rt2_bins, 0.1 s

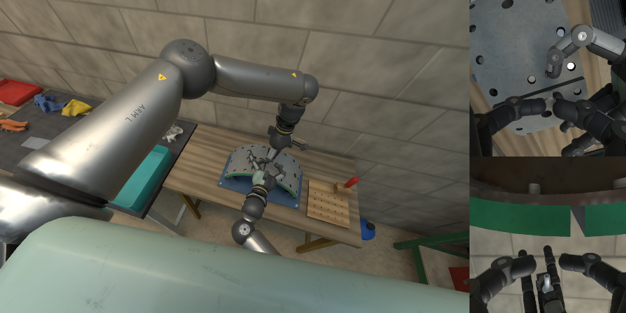R 526 -77 1040, 95 -26 -15, 26 97 -1, 21, tips 0 -20 129, 23 101 131, 0 18 131, -23 102 129. L 530 -81 1077, -7 1 -100, -86 50 7, 6, tips 0 14 129, 23 -91 138, 0 -9 130, -23 -91 139. Base. Head 10 56. Camera 125 12 1648, 55 10 -83, 17 -98 0

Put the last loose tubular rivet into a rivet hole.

0 123 125 129 128 128 128 212 128 128 128 128 128 128 128 128 128 128 128 128 128 128 128 128 128 128 255 128 128 128 128 128 128 128 128 128 128 128 128 128 128 128 128 128
